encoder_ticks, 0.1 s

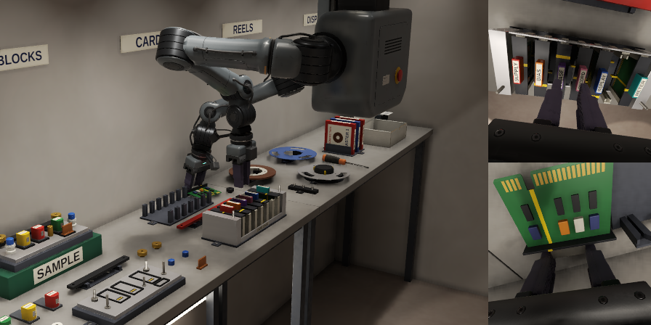R joints 65 5 -92 39 -54 -22 127, 639 -101 873, 28 -4 -96, 15 99 0, 43. L joints 96 24 -122 126 -61 -11 5, 313 104 1003, -1 -3 -100, -2 -100 3, 24. Torso joints 562. Base. Camera -680 1759 1626, 49 -82 -28, -86 -52 1
2789,2108,997,2491,1432,1800,3488,43,3141,2325,663,3480,1358,1917,2107,24,562,0,0,2048

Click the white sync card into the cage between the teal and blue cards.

2807,2132,997,2543,1407,1796,3513,33,3161,2362,696,3442,1399,2010,1973,24,562,0,0,2048
